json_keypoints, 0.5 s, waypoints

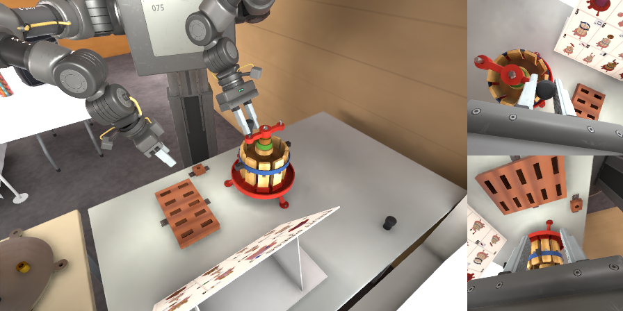R 458 -112 223, -11 41 -91, -97 -26 0, 50. L 456 133 271, 46 27 -85, 50 -87 0, 26. Base. Camera 1011 -44 669, -74 16 -65, 24 97 -3
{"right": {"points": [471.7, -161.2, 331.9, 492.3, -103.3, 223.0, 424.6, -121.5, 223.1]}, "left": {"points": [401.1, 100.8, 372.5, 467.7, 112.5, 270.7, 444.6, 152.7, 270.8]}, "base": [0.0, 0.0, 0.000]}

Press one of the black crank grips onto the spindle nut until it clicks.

{"right": {"points": [471.6, -161.1, 331.9, 492.2, -103.3, 223.0, 424.5, -121.5, 223.1]}, "left": {"points": [401.4, 100.8, 358.0, 470.9, 108.3, 256.4, 442.8, 157.2, 256.5]}, "base": [-0.1, 0.0, 0.000]}
